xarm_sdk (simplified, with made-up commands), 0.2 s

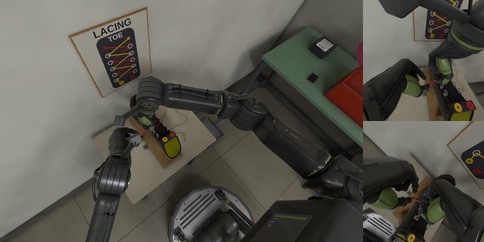R 545 45 184, -44 -5 -89, 88 15 -45, 0, tips 18 38 107, 19 51 108, 6 43 68, -10 41 60, -21 40 55. L 540 90 196, 5 -63 -78, -98 -17 8, 6, tips 15 -32 125, 15 -62 125, 6 -43 74, -9 -40 66, -22 -39 59. Base. Camera 314 154 800, 27 -34 -90, -62 -78 11
right.set_servo_cartesian([545.2, 45.0, 184.3, -153.5, -1.6, 99.0])
right.set_gripper_position(0)
right.move_thumb(17.7, 37.6, 106.7)
right.move_index(19.2, 50.6, 107.8)
right.move_middle(6.2, 43.4, 67.6)
right.move_ring(-9.6, 41.5, 60.4)
right.move_little(-21.4, 40.3, 54.8)
left.set_servo_cartesian([540.1, 89.8, 196.5, 174.3, -38.8, -76.9])
left.set_gripper_position(49)
left.move_thumb(15.2, -31.9, 124.7)
left.move_index(15.4, -61.5, 125.4)
left.move_middle(6.3, -43.5, 74.1)
left.move_ring(-9.5, -40.3, 65.9)
left.move_little(-21.6, -39.2, 59.1)
base.move(0.0, 0.0, 0.0)

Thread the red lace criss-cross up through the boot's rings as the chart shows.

right.move_thumb(17.9, 40.6, 105.5)
right.move_index(19.6, 48.4, 106.7)
right.move_middle(6.2, 43.4, 67.7)
right.move_little(-20.7, 40.3, 54.0)
left.set_servo_cartesian([539.4, 87.4, 193.9, 173.8, -42.2, -75.6])
left.set_gripper_position(50)
left.move_thumb(15.2, -31.8, 124.7)
left.move_index(15.1, -62.0, 126.0)
left.move_middle(6.3, -43.5, 73.7)
left.move_ring(-9.5, -40.4, 66.0)
left.move_little(-21.5, -39.2, 59.2)
